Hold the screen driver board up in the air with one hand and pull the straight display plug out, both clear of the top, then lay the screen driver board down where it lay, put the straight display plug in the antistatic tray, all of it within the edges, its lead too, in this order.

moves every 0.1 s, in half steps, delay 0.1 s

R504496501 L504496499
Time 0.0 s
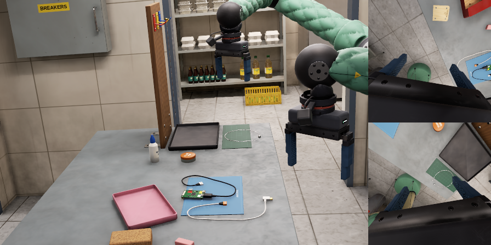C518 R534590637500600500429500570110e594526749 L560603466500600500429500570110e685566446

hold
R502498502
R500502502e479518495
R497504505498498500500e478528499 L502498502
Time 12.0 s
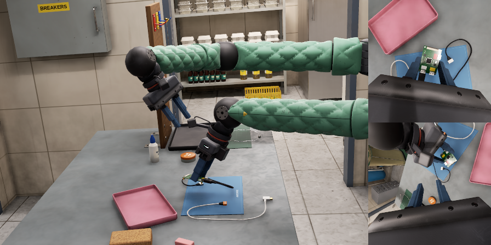C518 R490605572548588502428541443033e533574676 L497643554450587500543525586044e636586493

R521492475 L516472516468526519500
R521492475 L516474516466526519500
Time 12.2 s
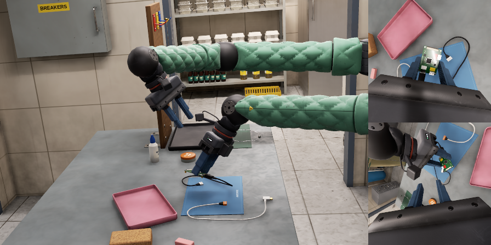C518 R492604569548588502429541443033e533574674 L499640556443582496550539578044e637582491

R521492477 L516472516466524519500
R521492477 L516470516466524517500e495468509
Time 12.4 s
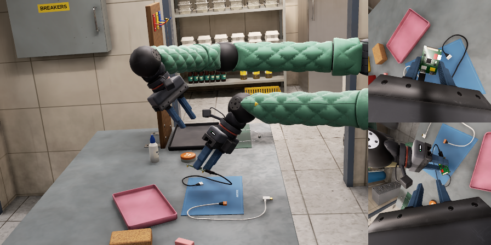C518 R494604566548588502429541443033e533574672 L500637558437577491554552566044e638578490

R521492475 L516472516464522515500e496460513
R521492475 L518472515462520516500
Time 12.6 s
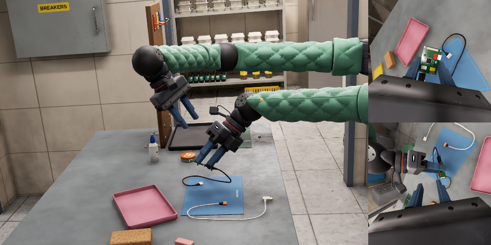C518 R496603563548588502428541443033e532574671 L502634560431571488555564554044e639574489

R521494477 L518472515462518516500
R521494477 L516468516462518514500
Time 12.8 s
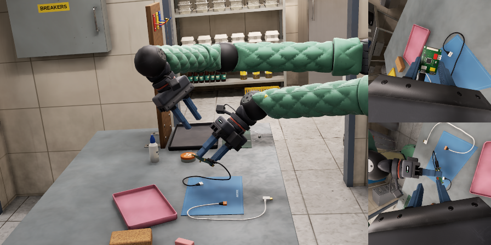C518 R498603560548588502429541443033e532574669 L503632561425564483555574539044e639568490

R525504480 L516472516461516512500
R526516486e498506486 L516476514465512511500
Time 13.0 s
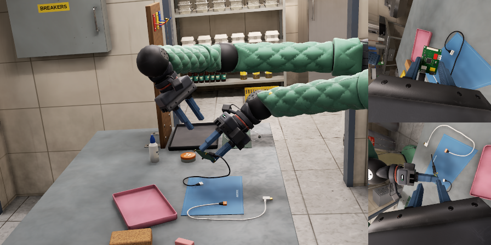C518 R500603558548588502428541443033e532574668 L505628563421558480553581524044e639563491

R527528492 L512482510475508508500
R528534498 L509488505484506504500
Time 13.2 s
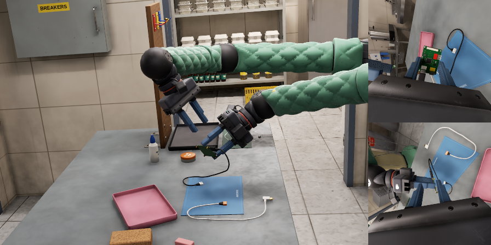C518 R503605556548588502428541443033e532574668 L506626565417551476550586510044e638559493

R524532498 L504492501
R518522499
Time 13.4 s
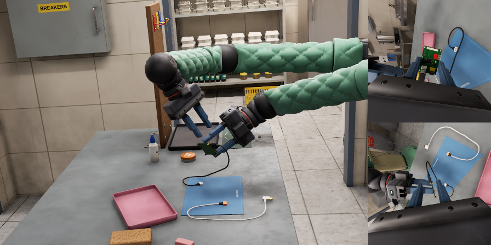C518 R505609556548588502428541443033e532576669 L507625565416548475549587503044e638557494

R512512500
R506502501
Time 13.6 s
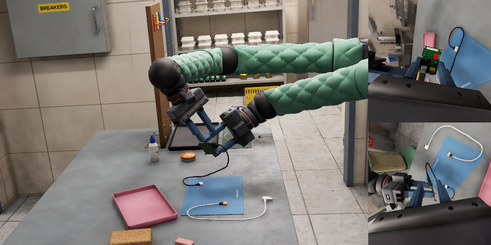C518 R507612556548588502429541443033e532577670 L507625565416548475549587502044e638557494

hold
hold
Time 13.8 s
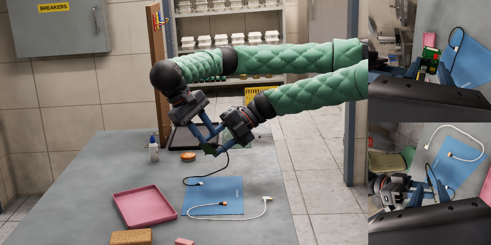C518 R508613556548587502429541443033e532577670 L507625565416548475549587503044e638557494

hold
L504496499
hold
R502496502
hold
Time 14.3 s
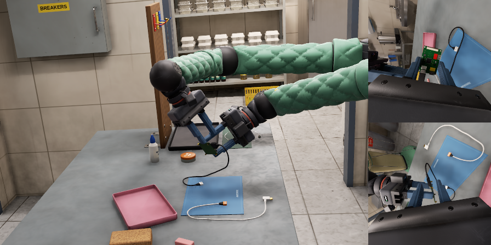C518 R508613556548587502429541443033e532577670 L507625565416548475549587503044e638557494

hold
hold
R508502501500500500497
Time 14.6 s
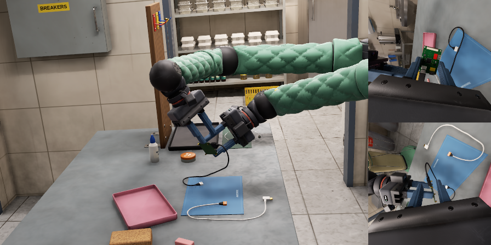C518 R507613556548587502429541443033e532577670 L507625565416548475549587503044e638557494

R512508500500500500493
R516516502
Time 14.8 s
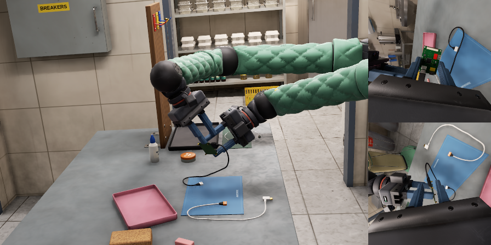C518 R508614556548587502429541443026e532578671 L507625565416548475549587503044e638557494

R520524501
R522526501
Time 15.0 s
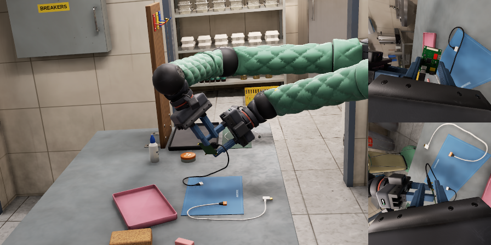C518 R510616556548587502429541443026e532579671 L507625565416548475549587503044e638557494

R520522501
R512512500
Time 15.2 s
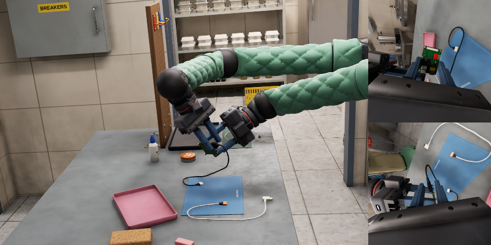C518 R512620556548587502429541443026e532580672 L507625565416548475549587503044e638557494

R508504501500500500497
hold
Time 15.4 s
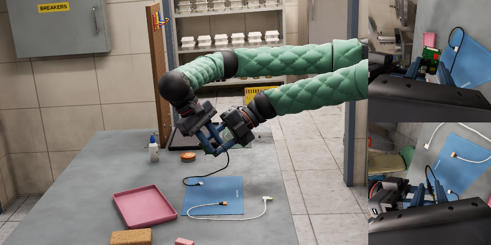C518 R513621556549587502429541443026e533581673 L507625565416548475549587503044e638557494

hold
R502496500500500500477
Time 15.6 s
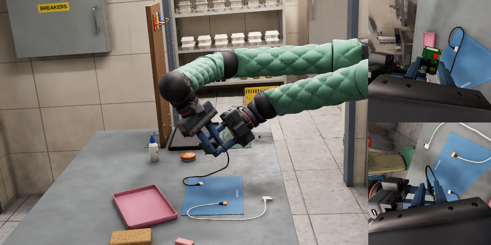C518 R513621557549587502429541443023e533581673 L507625565416548475549587503044e638557494

hold
hold
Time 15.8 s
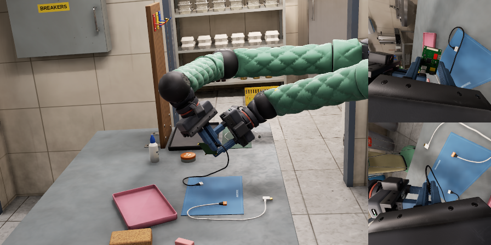C518 R513621557549587502429541443007e533581673 L507625565416548475549587503044e638557494

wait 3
R504496497
R505494495
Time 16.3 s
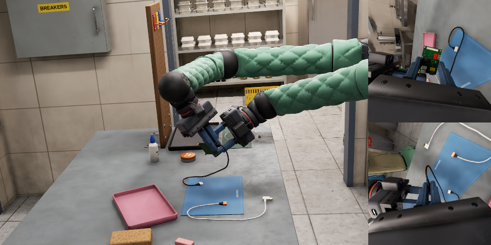C518 R513621557549587502429541443007e533581673 L507625565416548475549587503044e638557494

R509494491e497500482
R512492486e497496480
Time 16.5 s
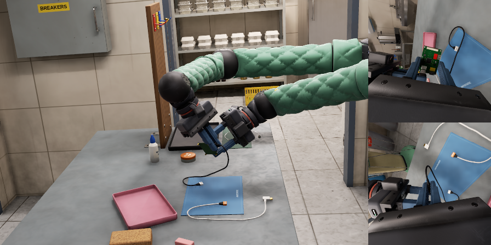C518 R513621556549587503429541443007e532581673 L507625565416548475549587503044e638557494

R519488477
R522486470498500500500
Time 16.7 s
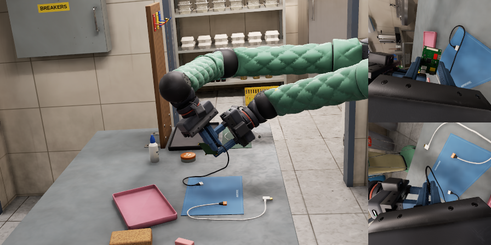C518 R513621555548587503429541444007e532580672 L507625564416548474549587503044e639556494

R520488473
R512492486
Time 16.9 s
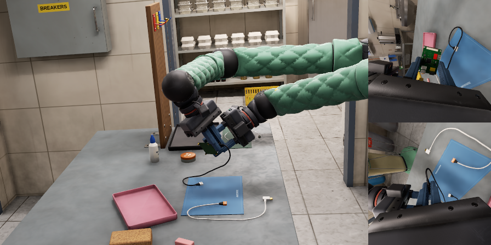C518 R516620552548588502429541443007e532580670 L507625565416548475549587503044e638557494

R507494495
hold
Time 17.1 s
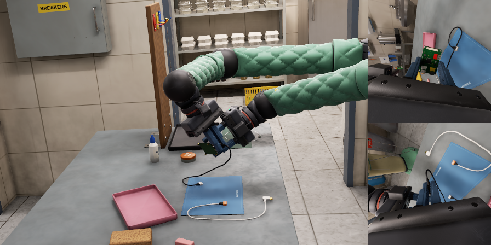C518 R517620550548588502429541443007e532580669 L507625565416548475549587503044e638557494

hold
R497494496
R491490493
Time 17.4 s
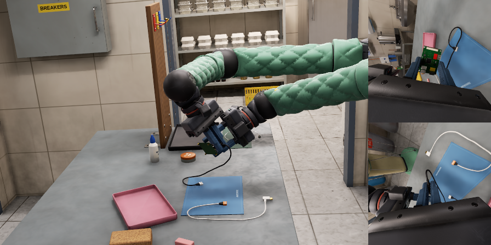C518 R517620551548587502429541443007e532580669 L507625565416548475549587503044e638557494

R482486487
R469480482
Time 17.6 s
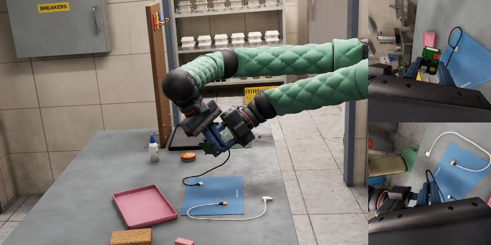C518 R515619550548587502429541443007e532579668 L507625565416548475549587503044e638557494

R459472480500500502500
R451462481501502506500
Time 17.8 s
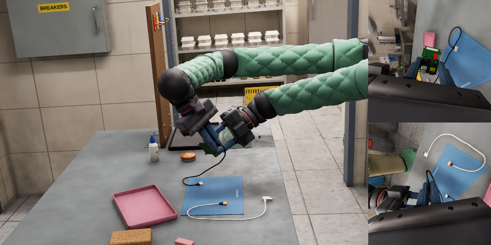C518 R512617548549587502429541443007e531579664 L507625565416548475549587503044e638557494

R448450488499504510500e498474458
R445436500500506514500
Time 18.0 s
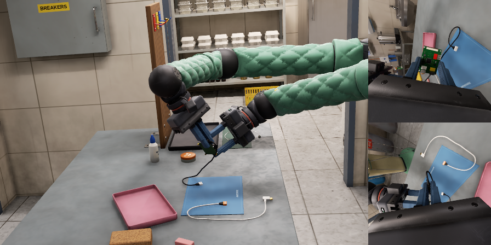C518 R506614545547588502428540444007e531577660 L507625565416548475549587503044e638557494

R449422512499508520500 L504494501498500502500
R455416523500510526500
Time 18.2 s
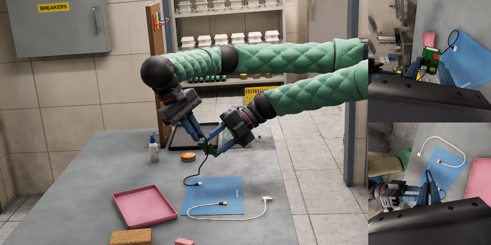C518 R499607545543590501425537445007e531573658 L507625565416548475549587503044e638557494

R456408533500512528500 L502496502500500500500
R457402539498514531500e506456515 L502498500
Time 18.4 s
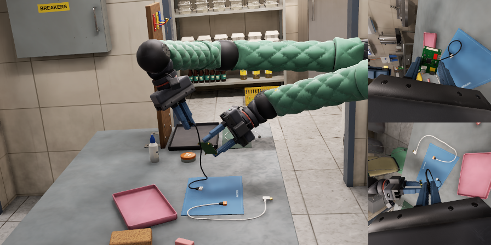C518 R494598548534594499420529448007e531569660 L507625565415547475548588502044e638557494

R457400541498514531500 L502500498504498499500
R459396540496514531500 L499502496510496497500
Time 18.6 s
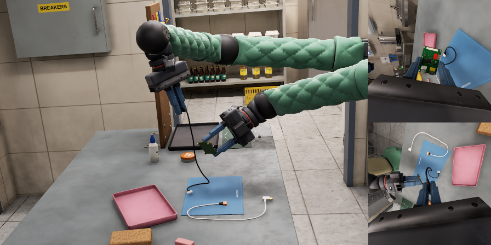C518 R489588552524597497414520452007e532564663 L507625565416548475549587502044e638557494

R459400538496514531500 L497508492519494493500e495532497
R459400538496514531500 L492512487529490492500e497540492
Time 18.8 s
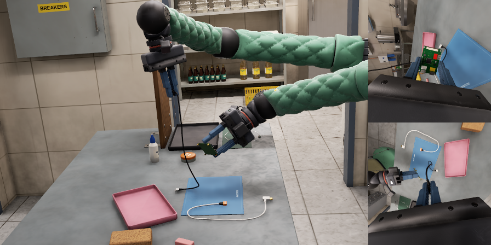C518 R484577556512599495410509457007e533560666 L506625565417549475550587506044e638558494

R460408532496514527500 L492518485535486491500e497546492
R461420524496512525500 L490518485537486489500e495552495
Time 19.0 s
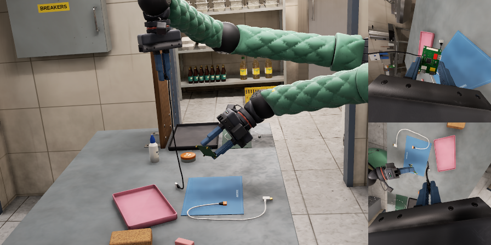C518 R479566561500600493408497462007e535555669 L505627564419555478552584517044e639561492

R461432510497510521500 L490520485536484487500
R465448495498508514500 L490518485534482487500
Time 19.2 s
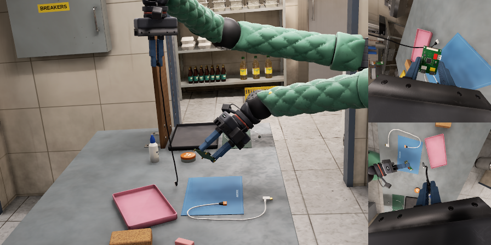C518 R474558563491599491406488467007e536552670 L504630562423561482554578532044e639565490

R467468481498504510500 L490520485536480485500
R472484472497502508500e495488454 L490518485534478485500
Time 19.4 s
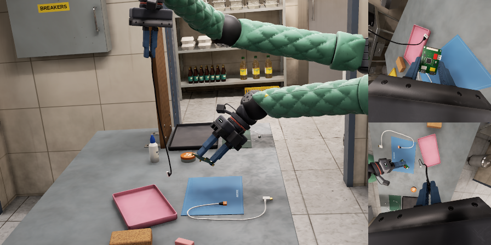C518 R469552563485598491406483470007e536550668 L502632560428567485555570546044e639570489

R478500471 L492518487532478485500
R484508474 L492518487532478483500
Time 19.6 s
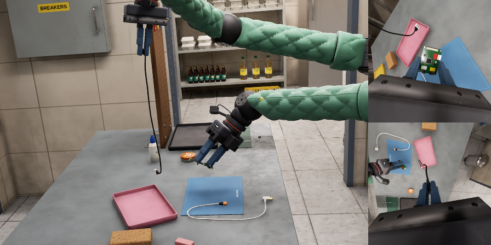C518 R465551560482598490407480471007e536548664 L501635559433573489555559559044e638575489

R491516481 L490518487532476483500
R496518488 L490518487530476481500
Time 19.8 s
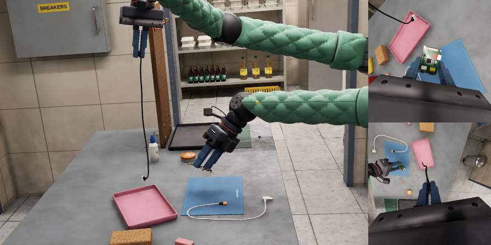C518 R463552557482598490407480471007e535548661 L500637557439579493553548570044e638579490

R499518494 L492516485528474482500e479540533
R502514498 L492516485528474482500e479538535
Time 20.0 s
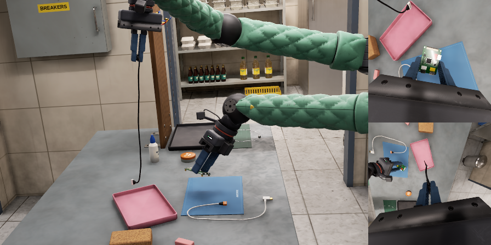C518 R462555556482598490407479471007e535549661 L498640556445584497549535580044e637583492

R506508499 L492516485527472480500e476536542
R506504501 L492518487523472478500
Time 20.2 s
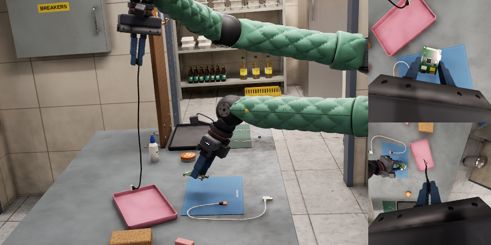C518 R462557555482598490407479471007e535549661 L497642554451587501542523588044e636586493

L494520489520476483500
L497524490516480485500
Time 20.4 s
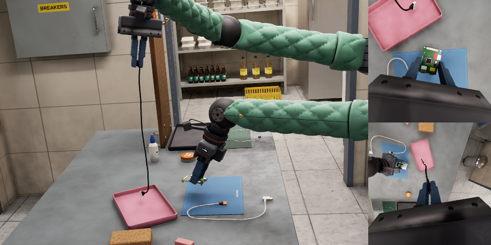C518 R462558555482598490407479471007e535550661 L495644552459591504534511594044e634588497

L499528494509488491500
R504494499 L501526496503494495500
